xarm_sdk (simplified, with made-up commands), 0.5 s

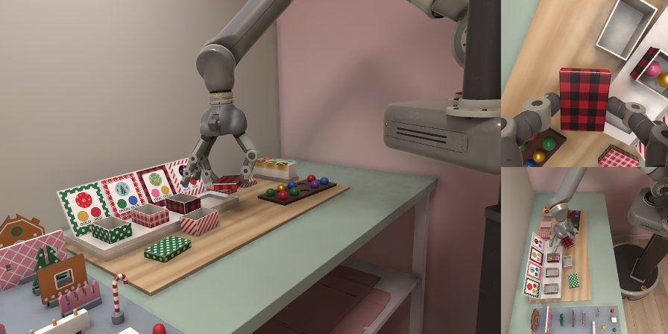R 439 402 116, -4 -2 -100, 52 86 -3, 53, tips 0 -40 176, 30 104 172, 0 36 178, -30 97 175. Base. Camera -497 637 371, 93 -29 -24, -31 -95 -5
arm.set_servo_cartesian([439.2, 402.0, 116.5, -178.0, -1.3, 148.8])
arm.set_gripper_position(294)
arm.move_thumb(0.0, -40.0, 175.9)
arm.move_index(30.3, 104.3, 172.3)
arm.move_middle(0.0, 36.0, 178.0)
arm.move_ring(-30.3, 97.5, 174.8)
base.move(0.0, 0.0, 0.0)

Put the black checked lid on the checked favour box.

arm.set_servo_cartesian([454.8, 447.1, 117.1, -177.2, -2.3, 104.2])
arm.set_gripper_position(213)
arm.move_thumb(0.0, -34.4, 174.9)
arm.move_index(30.3, 104.2, 172.4)
arm.move_middle(0.0, 28.6, 176.2)
arm.move_ring(-30.3, 97.6, 174.7)
